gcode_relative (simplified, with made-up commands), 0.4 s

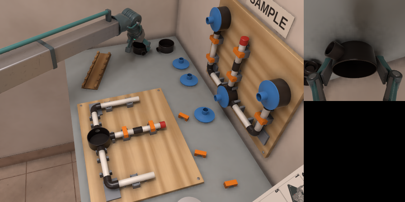R 955 653 875, 25 34 -91, -81 59 0, 78. Base. Camera 682 -455 1662, 20 66 -72, 96 -28 1

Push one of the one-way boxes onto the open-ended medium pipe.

G91 G1 X-2.7 Y-22.0 Z37.0 A0.0 B0.8 C-3.0 S67.9
